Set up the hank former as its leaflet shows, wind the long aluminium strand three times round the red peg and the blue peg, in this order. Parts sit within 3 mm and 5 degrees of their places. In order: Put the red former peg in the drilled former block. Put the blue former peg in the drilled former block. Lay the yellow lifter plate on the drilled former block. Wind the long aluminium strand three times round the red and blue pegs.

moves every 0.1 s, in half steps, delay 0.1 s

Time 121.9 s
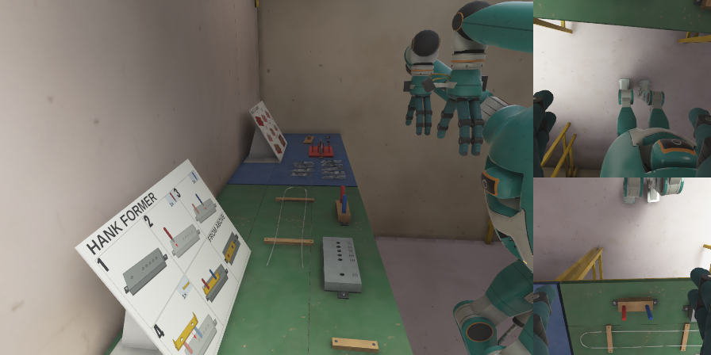C520 R614552503500600500488500401126t500425646i512574647m488574647e641508571 L602545426500600500512500599126t500575645i512426647m488426647e612503353

hold
R502494500e492504501 L502494500e492506501
R502478500500500502500e482506501 L502478500500500502500e479508505
R502460500e480496499 L502460500e477500508
R502448500500500502500e481486497 L504448499500500502500e479490511
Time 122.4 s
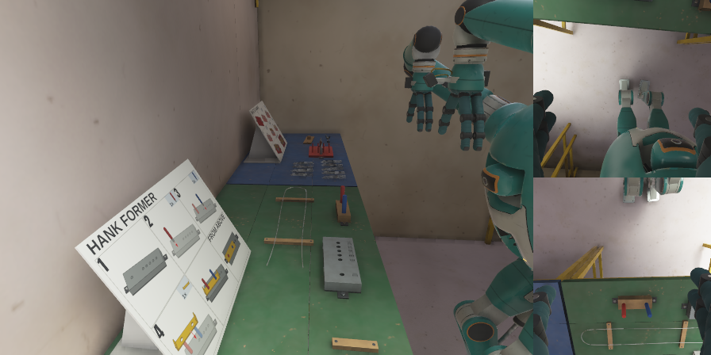C520 R615548503499600500488500401126t500425646i512574647m488574647e640509571 L603541426499600501512499599126t500575645i512426647m488426647e610504354

R504444499500500502500e487480494 L504444499e486482512
R504446499e495472493 L504446499500500502500e496474511
R502454500e501470492 L502454500e503472510
R500460500500500500500e505474491 L500462500e505474507
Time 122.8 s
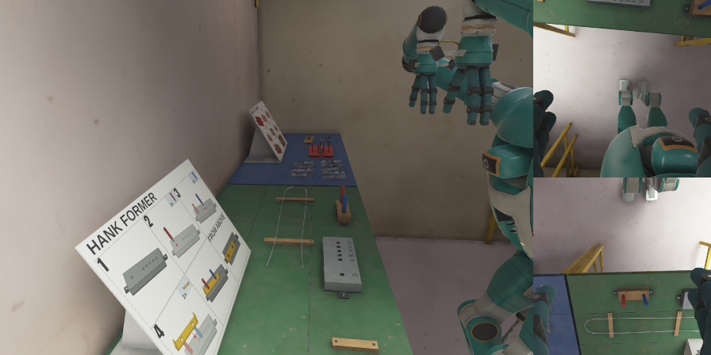C520 R615535503498600500488500401126t500425646i512574647m488574647e637503569 L604527426497600501512499599126t500575645i512426647m488426647e608499357

R498472500e503484493 L498474500e507484507
R496482501500500498500e501492492 L496482501500500498500e503492510
R494488499500500498500e505496491 L494488501499500496500e507496509
R494504501499500496500e497512492 L492506501e499512508
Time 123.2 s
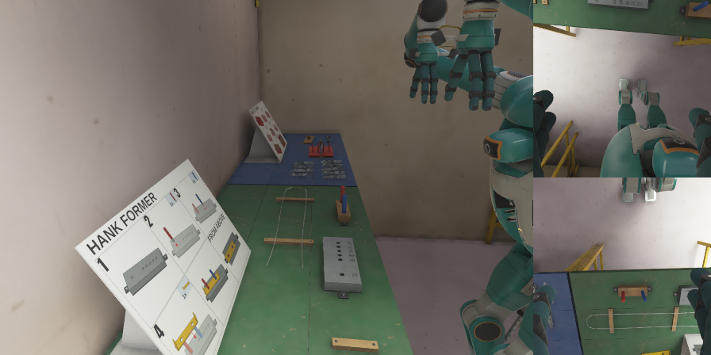C520 R615530503499600500488500401126t500425646i512574647m488574647e638500568 L603522426498600501512499599126t500575645i512426647m488426647e609496358

R494508501 L494508501500500498500
hold
hold
R504494499
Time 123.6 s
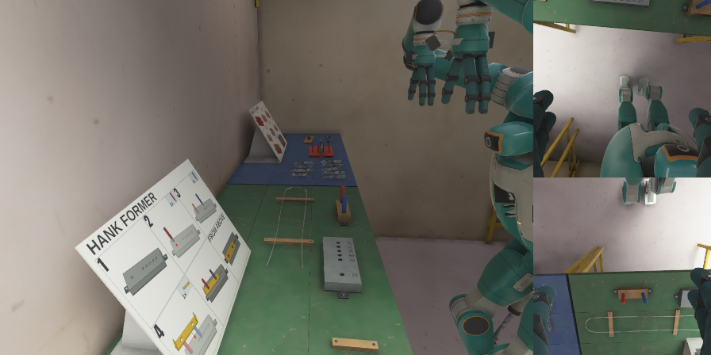C520 R614531503501600499488500401126t500425646i512574647m488574647e637503567 L602524426500600500512499599126t500575645i512426647m488426647e609499359

B502500500
B510500499
B523499498
B536498498
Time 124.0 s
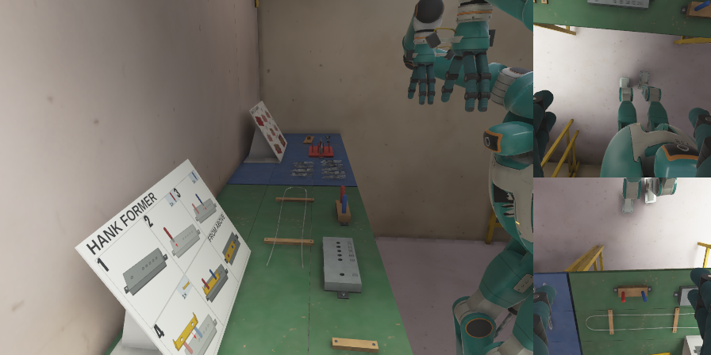C520 R613531504500600500488500401126t500425646i512574647m488574647e636502568 L601523426499600501512500599126t500575645i512426647m488426647e607498359

B547498497
B555498497
B559498496
B561498496
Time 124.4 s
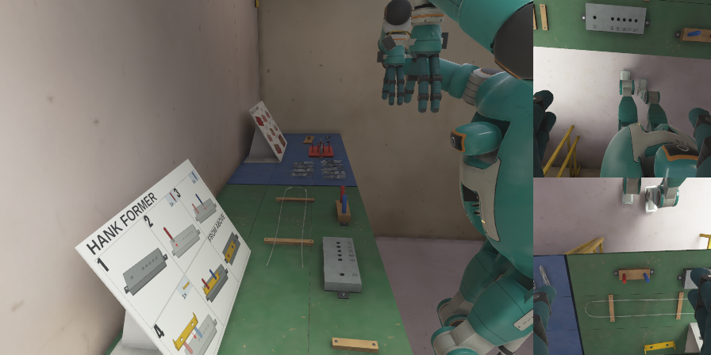C520 R591531508500600500487500401126t500425646i512574647m488574647e618502571 L578524431500600501513500599126t500575645i512426647m488426647e587498363

B560498496
B555498497
B547498497
B536498498
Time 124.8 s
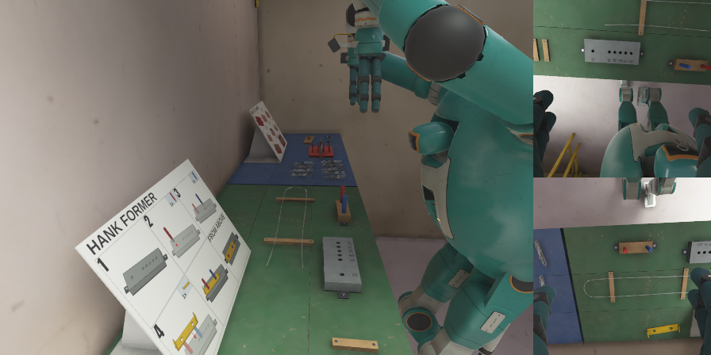C520 R565531513501600500486500401126t500425646i512574647m488574647e594502576 L552524436500600500514500599126t500575645i512426647m488426647e560498368

B524499498
B510500499
hold
hold
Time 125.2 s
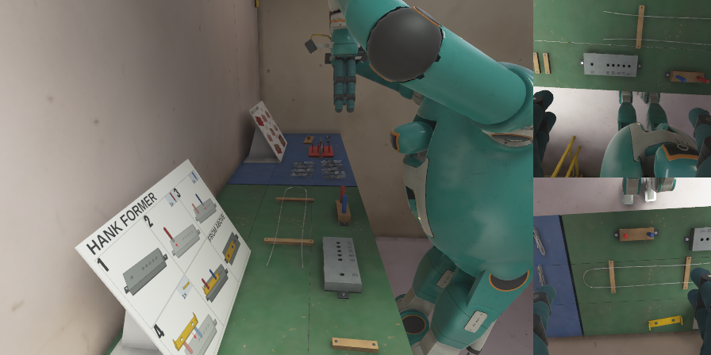C520 R557531515501600499485500401126t500425646i512574647m488574647e583502578 L543524438500600500515500599126t500575645i512426647m488426647e548498370

hold
hold
hold
hold
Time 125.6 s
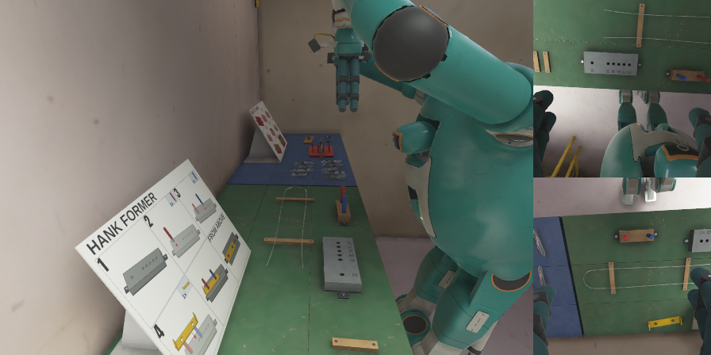C520 R558531515500600500485500401126t500425646i512574647m488574647e583502578 L544524438500600501514500599126t500575645i512426647m488426647e549498370

hold
hold
hold
E500501
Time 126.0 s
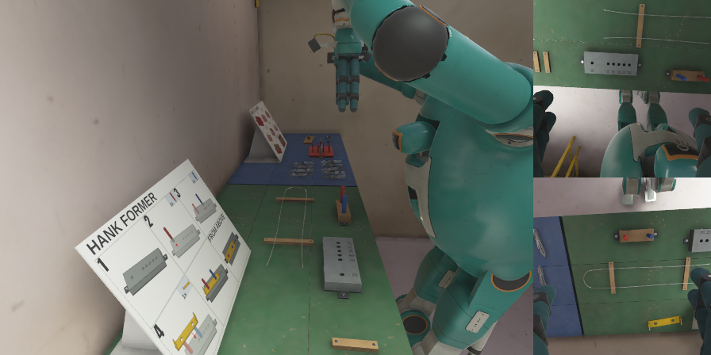C520 R558531515500600500485500401126t500425646i512574647m488574647e583502578 L544523438500600501514500599126t500575645i512426647m488426647e549498370

E501514
E503539
E506565
E507577
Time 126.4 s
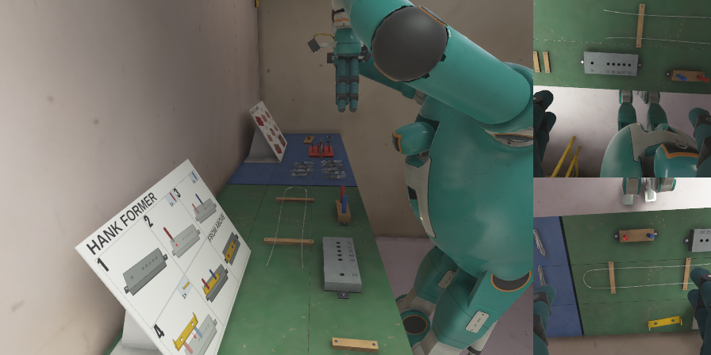C520 R558531515500600500485500401126t500425646i512574647m488574647e583502578 L544523438500600501514500599126t500575645i512426647m488426647e549498370

E506565
hold
hold
hold
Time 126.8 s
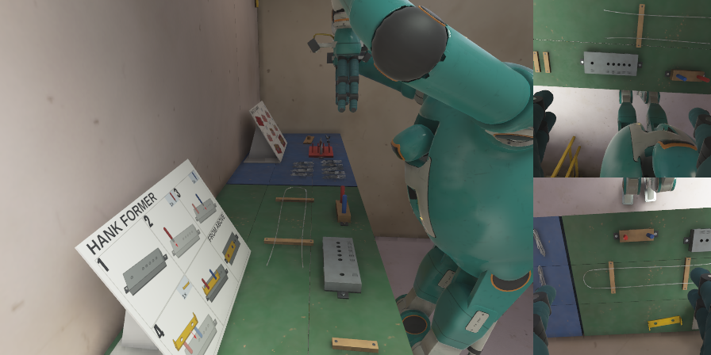C520 R558531515500600500485500401126t500425646i512574647m488574647e583502578 L544523438500600501514500599126t500575645i512426647m488426647e549498370

hold
hold
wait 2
Rt500507500i500493500m500493500 L501510480e514498474
Rt500512500i500488500m500488500 L500522458e531494447
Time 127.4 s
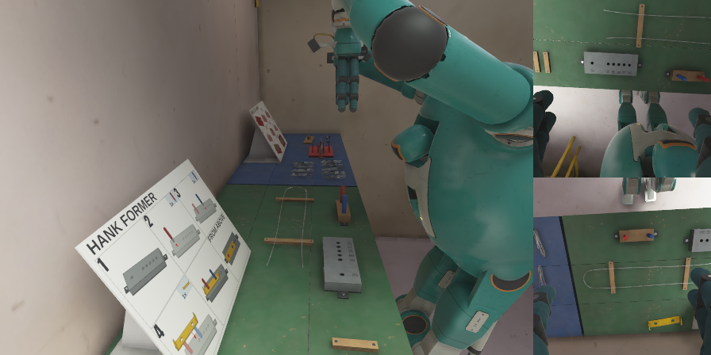C520 R558531515500600500485500401126t500425646i512574647m488574647e583502578 L544524437500600501515500599126t500575645i512426647m488426647e549498370

Rt500511500i500489500m500489500 L501534435e550490426
Rt500509499i500490499m500490499 L502542421e564494414
Rt500507500i500489500m500489500 L501546413e572502413
Rt500506500i500489500m500489500 L501550409
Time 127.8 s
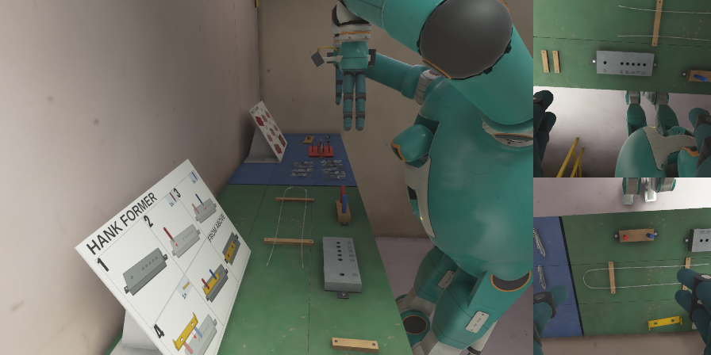C520 R558531515500600500485500401103t500439646i512559647m488559647e583502578 L544531422499600501514499599126t500575645i512426647m488426647e559497355

Rt500506500i500488500m500488500 L502552407
Rt500507500i500489500m500489500 L502548407
Rt500507500i500489500m500489500 L500548407
Rt500508500i500488500m500488500 L502550407
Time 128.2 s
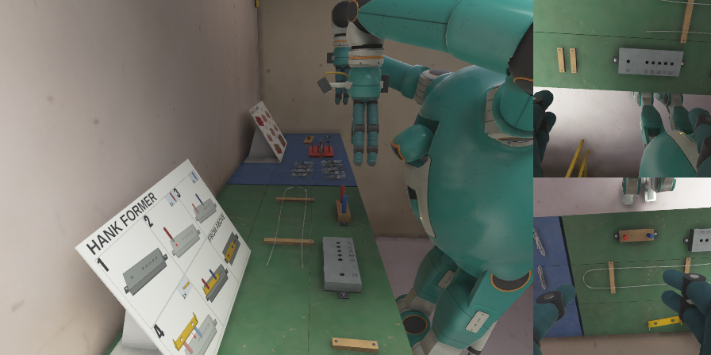C520 R558531515500600499485500401082t500446646i512546647m488546647e583502578 L545543402499600501514499599126t500575645i512426647m488426647e576501338

Rt500508500i500488500m500488500 L502550407
Rt500509500i500488500m500488500 L501548409
Rt500509500i500488500m500488500 L500550407498500498500
Rt500509500i500495500m500495500 L500550407
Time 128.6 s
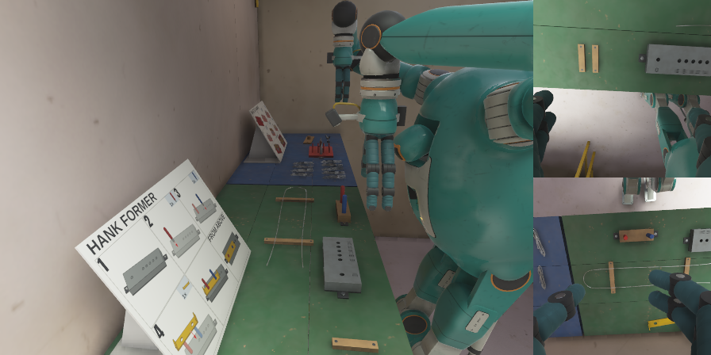C520 R558531515500600499485500401059t500456646i512532647m488532647e583502578 L545554381500600501514499599126t500575645i512426647m488426647e596502329

Rt500511500i500494500m500494500 L503550409
Rt500512500 L503548409
Rt500502500i500498500m500498500 L501546413
Rt500507498i500493498m500493498 L500542421
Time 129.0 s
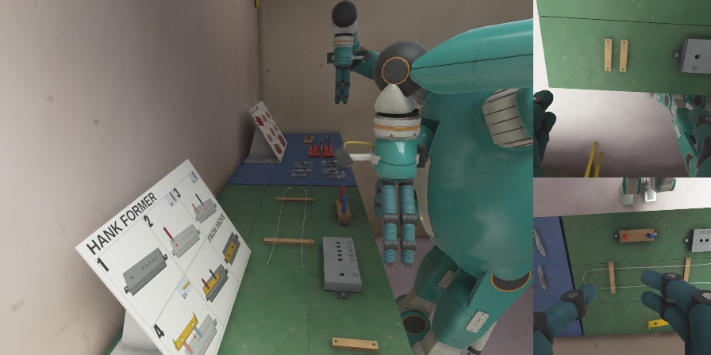C520 R558531515500600499485500401040t500468646i512526647m488526647e583502578 L545565361500600501514499599126t500575645i512426647m488426647e610500327

Rt500504500i500499500m500499500 L500536433
Rt500508499i500496499m500496499 L500528447
Rt500513497i500492498m500492498 L502520459
Rt500501500i500502500m500502500 L502514473
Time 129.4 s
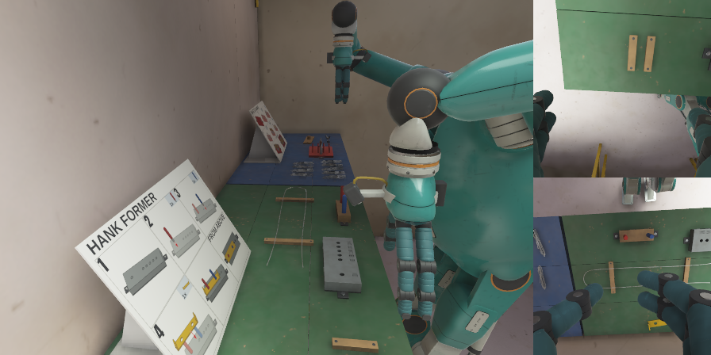C520 R558531515500600500485500401031t500474645i512522646m488522646e583502578 L545572348500600500514499599126t500575645i512426647m488426647e615498328

Ri500504501m500504501 L500508486
hold
hold
hold
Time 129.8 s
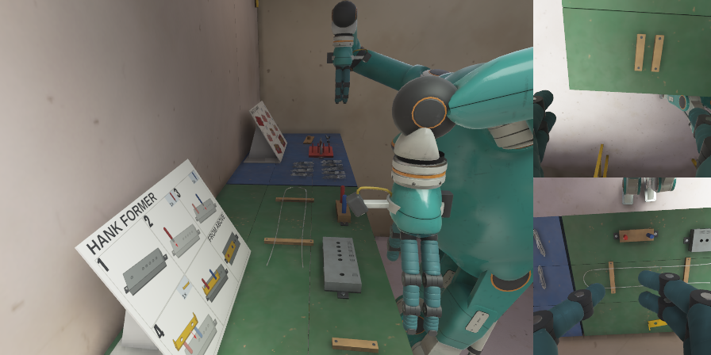C520 R558531515500600500485500401033t500474645i512524647m488524647e583502578 L545574345500600500514500599126t500575645i512426647m488426647e616498328

hold
R498502498
R493504497498504502500
R489506496497508507500
R483510494495512509500
R475514494494516511500
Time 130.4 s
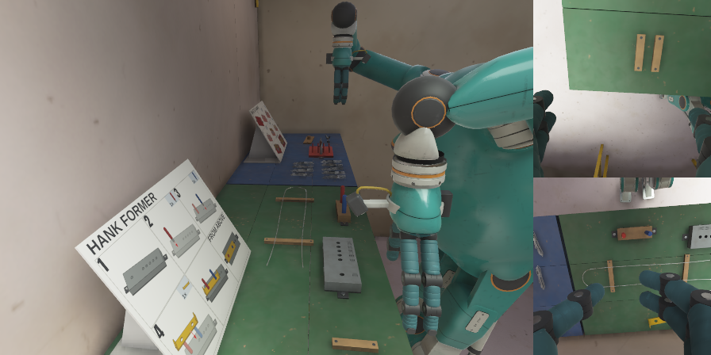C520 R556532514497600498481498402033t500474645i512525647m488525647e583503578 L545574345500600500514500599126t500575645i512426647m488426647e616498328

R468518491492520513500
R462518487488522518500
R458520486487524520500
R452520487483528523500
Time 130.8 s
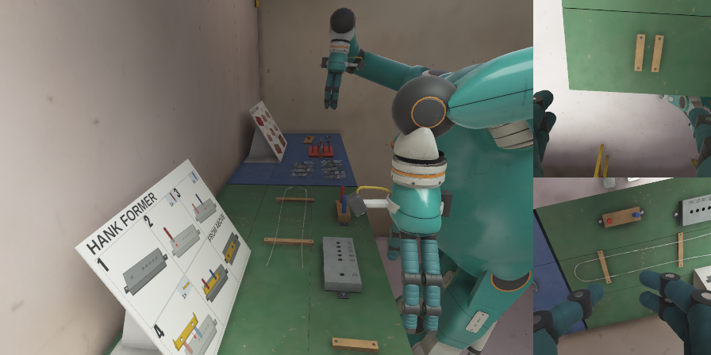C520 R550535512487599493469490405033t500474645i512525647m488525647e584505579 L545574345500600500514500599126t500575645i512426647m488426647e616498328

R447518486481528525500
R443518484480528527500
R439516483476530528500
R439510483472530530500
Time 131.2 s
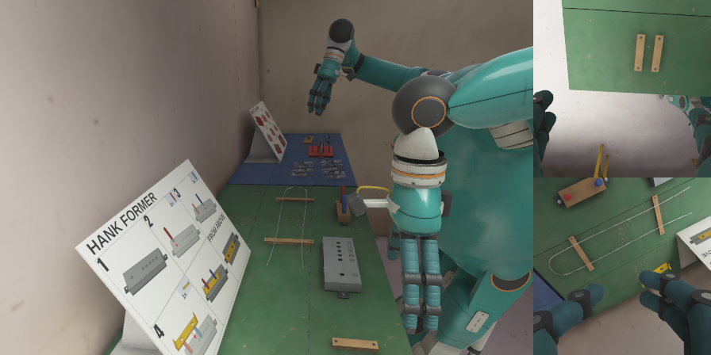C520 R538539508467593485454471416033t500474645i512525647m488525647e584509581 L545574345500600500514500599126t500575645i512426647m488426647e616498328

R441506482468526533500e515522516
R444500480465522534500e516522516
R448494477463520534500e516524516
R455488472461514534500e516524516
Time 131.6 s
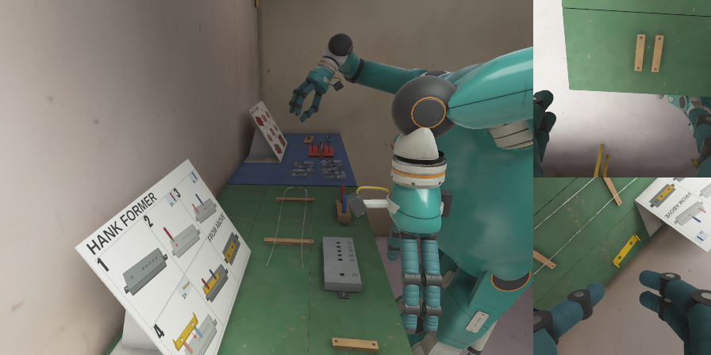C520 R522540503440575473449438440033t500474645i512525647m488525647e587515585 L545574345500600500514500599126t500575645i512426647m488426647e616498328

R465484469457508535500e519526517
R479480465456502533500e519528517
R494474460456492531500e521526517
R510470456458482530500e525522517
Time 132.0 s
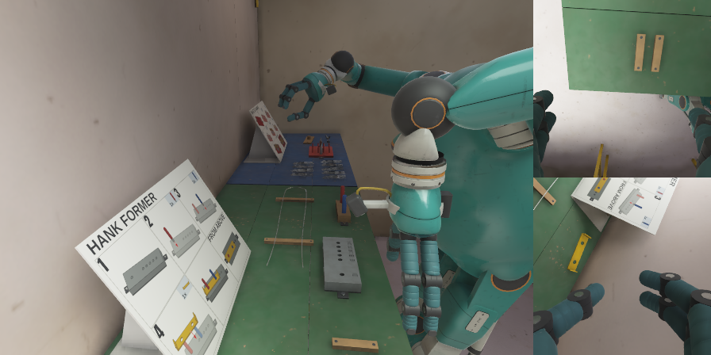C520 R516537497424551459463415463033t500474645i512525647m488525647e590519588 L545574345500600500514500599126t500575645i512426647m488426647e616498328

R524472454464474528500e522520515
R539470452472466528500e524514513
R552478454482460529500e524508513
R562482456490456530500e524500513
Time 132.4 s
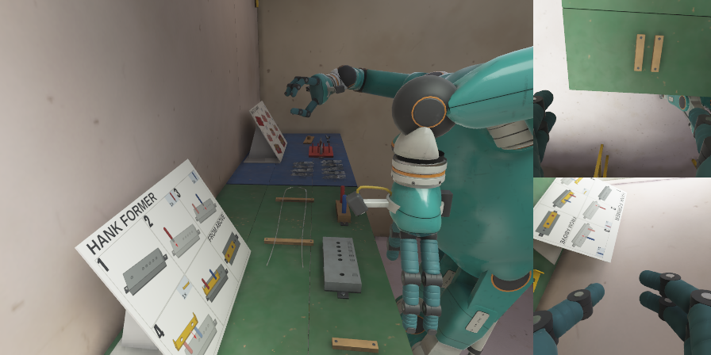C520 R520529486427520435487402484033t500474645i512525647m488525647e595523591 L545574345500600500514500599126t500575645i512426647m488426647e616498328

R567492464500452530500e522496511
R571498471509450533500e522490509
R570508484515452536500e524484509
R573514491518450538500e521480507
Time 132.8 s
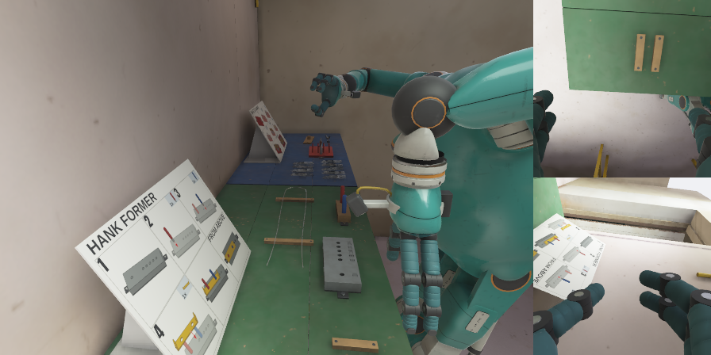C520 R536527477451506413515402485033t500474645i512525647m488525647e600522593 L545574345500600500514500599126t500575645i512426647m488426647e616498328

R576526497521450535500e517480506
R577532503523448531500e510484502
R582540508526446524500e506484501
R587550515529444518500e502488500
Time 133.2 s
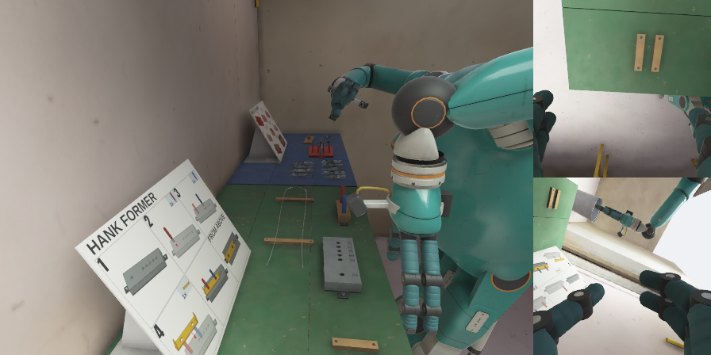C520 R553532476485511402546413483033t500474645i512525647m488525647e604519595 L545574345500600500514500599126t500575645i512426647m488426647e616498328

R586560522534446509500e491494493
R581568526543448504500e483498492
R570574534550454497500e472504488
R552574539556464494500e468506487
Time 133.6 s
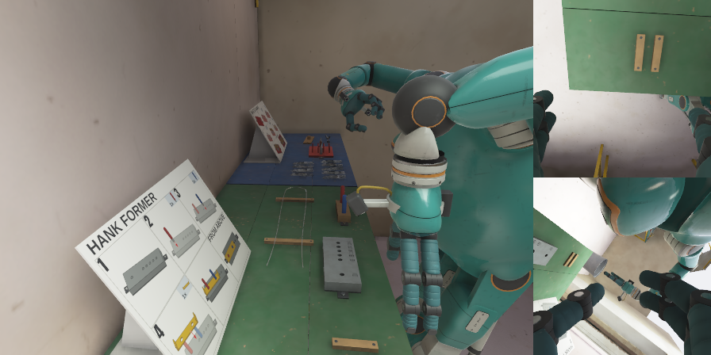C520 R573546481522536409560421484033t500474645i512525647m488525647e603517594 L545574345500600500514500599126t500575645i512426647m488426647e616498328

R532570542558476495500e463510485
R515564544559486499500e463510483
R499558545557494502500e463514483
R486548542556502508500e467510483
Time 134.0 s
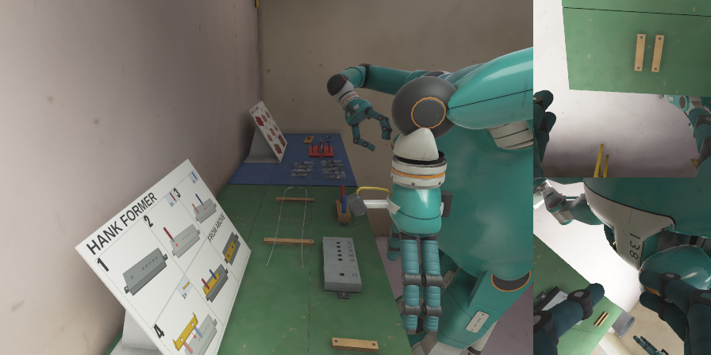C520 R582562491540567437562430464033t500474645i512525647m488525647e596519591 L545574345500600500514500599126t500575645i512426647m488426647e616498328

R476542540552508511500e469512482
R469534537546514513500e471512484
R465526536541516516500e476510485
R462518532537518517500e476510485
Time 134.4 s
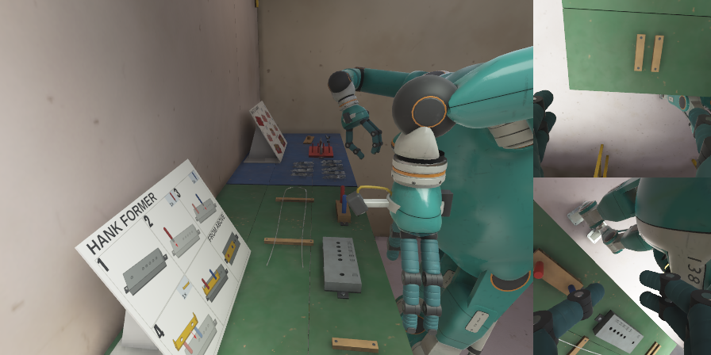C520 R577572501531589466563454437033t500474645i512525647m488525647e590522588 L545574345500600500514500599126t500575645i512426647m488426647e616498328

R462512528533520517500e478508485
R463508524527520518500e482508487
R464504519523518519500e484506488
R468502517521518517500e484506488
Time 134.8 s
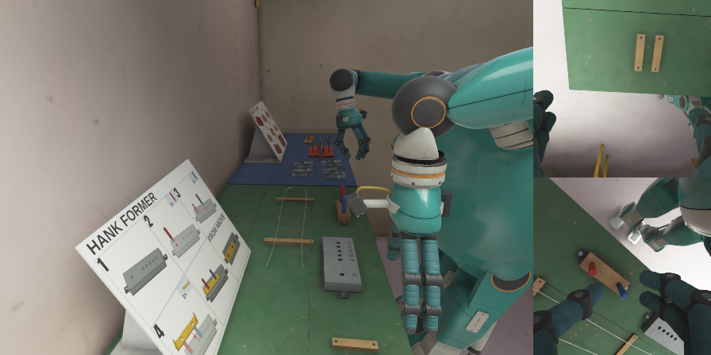C520 R568575508516598486557479420033t500474645i512525647m488525647e586524585 L545574345500600500514500599126t500575645i512426647m488426647e616498328

R472500514516516514500e487506492
R477498511512512512500e491504493
R483498509510510511500e493504495
R489498506505508507500e495502497
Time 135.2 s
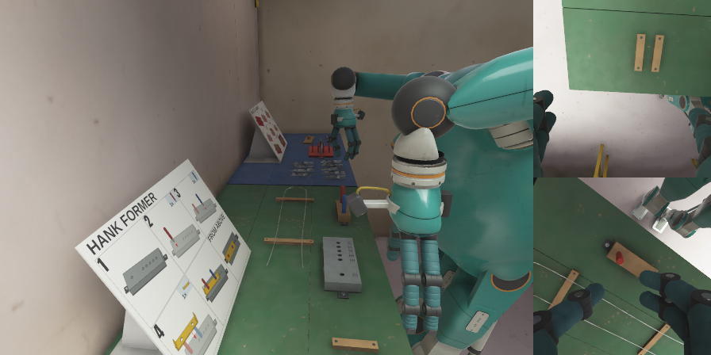C520 R561575511504600497548496413033t500474645i512525647m488525647e583525583 L545574345500600500514500599126t500575645i512426647m488426647e616498328

R494500503503504504500e498502498
hold
R500498500
hold
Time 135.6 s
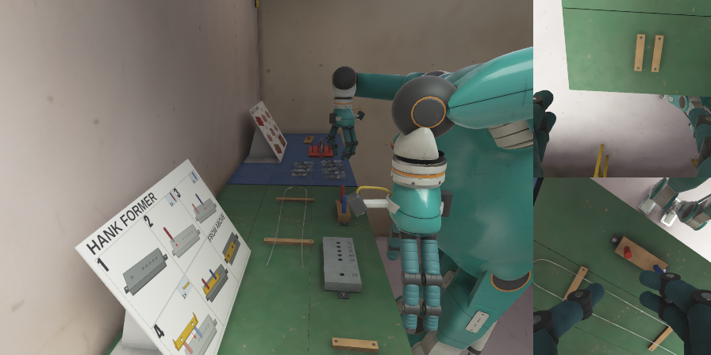C520 R560575512500600500545500411033t500474645i512525647m488525647e582526582 L545574345500600500514500599126t500575645i512426647m488426647e616498328

R500500500
R500502500
R500516500
R500534500496500499500
R498548502493500497500
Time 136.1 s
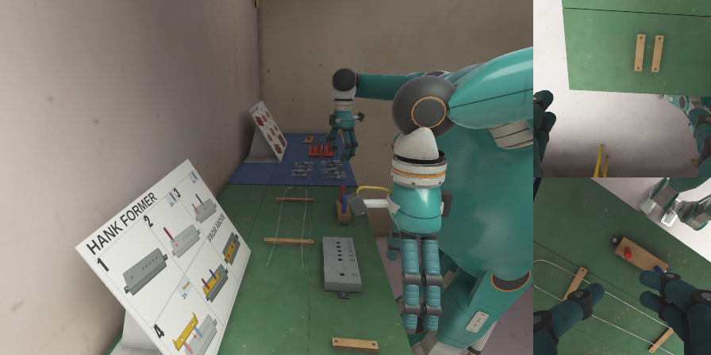C520 R560578512500600499545499411033t500474645i512525647m488525647e582526582 L545574345500600500514500599126t500575645i512426647m488426647e616498328

R498556502493500497500
R500556500495500497500
R500548500496500499500
R500534500
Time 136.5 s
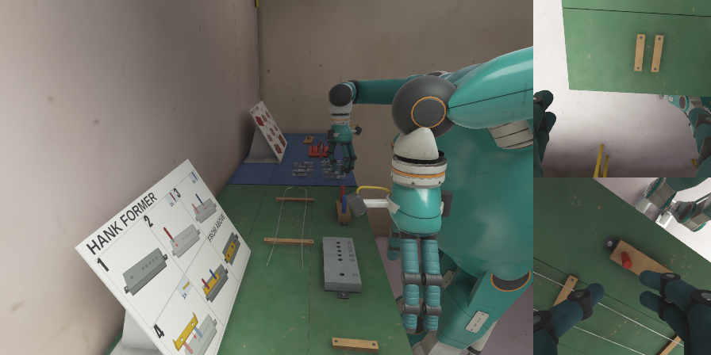C520 R560589512503600495545494411033t500474645i512525647m488525647e585534584 L545574345500600500514500599126t500575645i512426647m488426647e616498328

R500524500498500500500
R500514500
hold
hold
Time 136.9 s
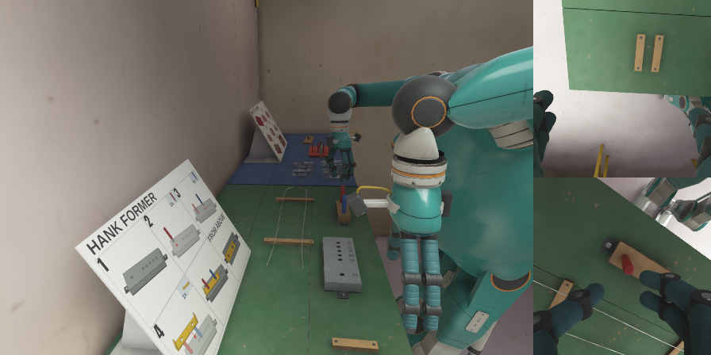C520 R560594512503600494545493411033t500474645i512525647m488525647e586537585 L545574345500600500514500599126t500575645i512426647m488426647e616498328

R507518495t500503500i500497500m500497500
R515538490i500497499m500497499
R513548492t500511497i500491498m500491498
R507548495500502498500t500502500i500498500m500498500
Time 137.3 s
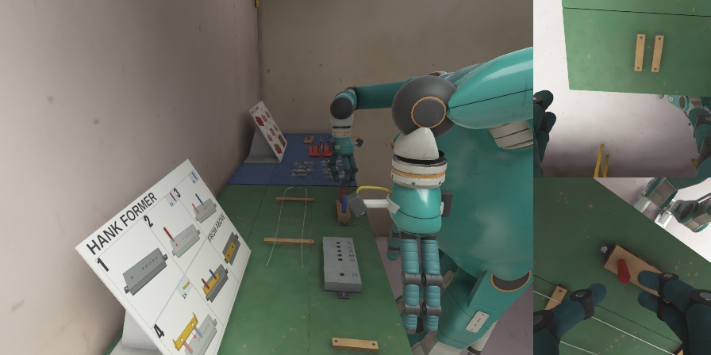C520 R561599511503600494545493411029t500476645i512522646m488522646e586540584 L545574345500600500514500599126t500575645i512426647m488426647e616498328

R502540498t500510497i500492498m500492498
R500528500t500497502i500502501m500502501
R500514500
hold
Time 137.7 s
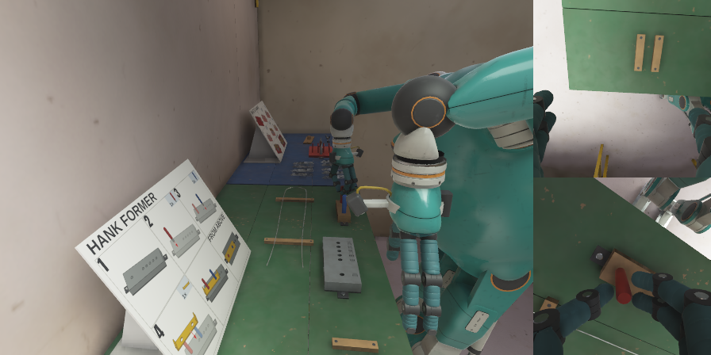C520 R562607511504600494544493411018t500482644i512518646m488518646e586545584 L545574345500600500514500599126t500575645i512426647m488426647e616498328

R500500500
Rt500499500
R500502500
R498506498
R495510497
R498508498
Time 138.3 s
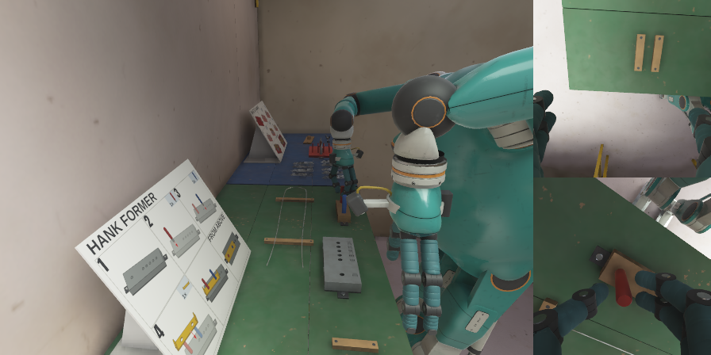C520 R562608510504600494544493411025t500478646i512520646m488520646e586546583 L545574345500600500514500599126t500575645i512426647m488426647e616498328

hold
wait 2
Rt500505500i500495500m500495500
hold
Rt500505500
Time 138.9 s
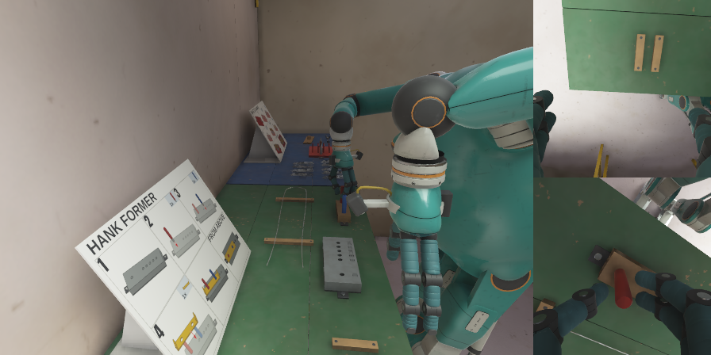C520 R562609510504600494544493411024t500479646i512520646m488520646e586547583 L545574345500600500514500599126t500575645i512426647m488426647e616498328

Rt500505500i500495500m500495500
Rt500505500i500495500m500495500
Rt500505500
Rt500505500i500495500m500495500
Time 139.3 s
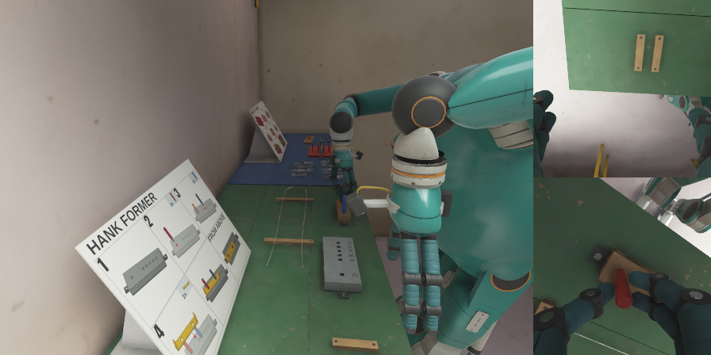C520 R562609510504600494544493411011t500485646i512514647m488514647e586547583 L545574345500600500514500599126t500575645i512426647m488426647e616498328

Rt500500499i500499500m500495500
Rt500499500m500495500
Ri500500499m500495500
Rt500502499i500498499m500500499
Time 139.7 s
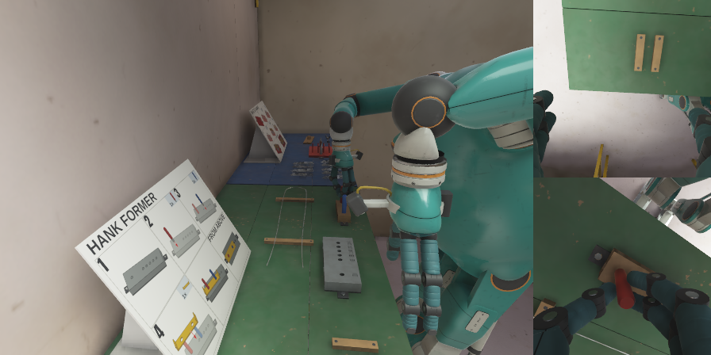C520 R562609510504600494544493411007t500486646i512513647m488509647e586547583 L545574345500600500514500599126t500575645i512426647m488426647e616498328

Rt500507497i500495498m500497498
Rt500510496i500493498m500496498
Rt500508497
Ri500492498
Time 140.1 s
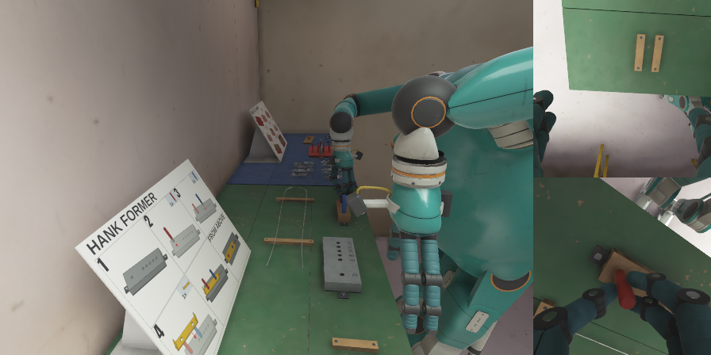C520 R562609510504600494544493411003t500489645i512512647m488505645e586547583 L545574345500600500514500599126t500575645i512426647m488426647e616498328

Ri500491497
Rt500506498i500490497
Ri500490496m500499499
Rt500507497
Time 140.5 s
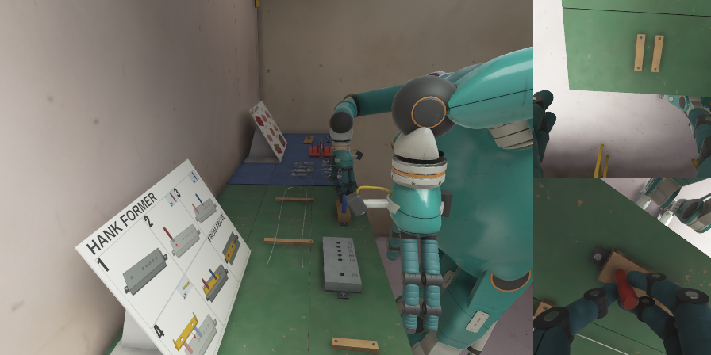C520 R562609510504600494544493411001t500489645i512512647m488503644e586547583 L545574345500600500514500599126t500575645i512426647m488426647e616498328

Rt500504499i500495499m500499500
Rt500500499i500501500m500501501
Rt500498500i500502500m500502501
Rt500497500i500503500m500504501
Rt500496500i500504500m500505500
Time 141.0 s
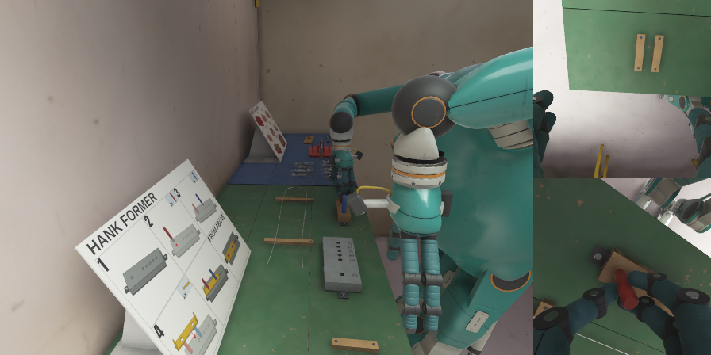C520 R562609510504600494544493411003t500488645i512514647m488503645e586547583 L545574345500600500514500599126t500575645i512426647m488426647e616498328

Rt500492500i500507500m500513501
Rt500492500i500505499m500513501
Rt500495500m500512501
Rm500507501
